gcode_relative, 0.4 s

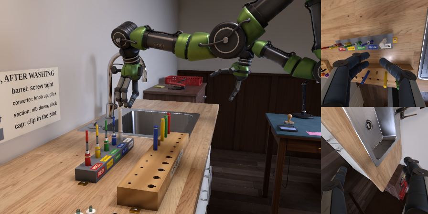R 393 -339 201, 67 -27 -70, 64 -27 72, 126, tips 0 -75 146, 12 74 147, -12 74 147. L 691 135 179, 6 25 -97, -18 -95 -26, 22, tips 0 20 145, 12 -20 147, -12 -19 146. Base. Camera 306 1034 365, 27 -94 -20, -96 -28 2

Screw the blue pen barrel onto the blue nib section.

T1 G91 G1 X-0.3 Y0.3 Z0.2
T2 G91 G1 X-69.4 Y41.9 Z-7.7 A-2.3 B0.2 C40.7 S22.3
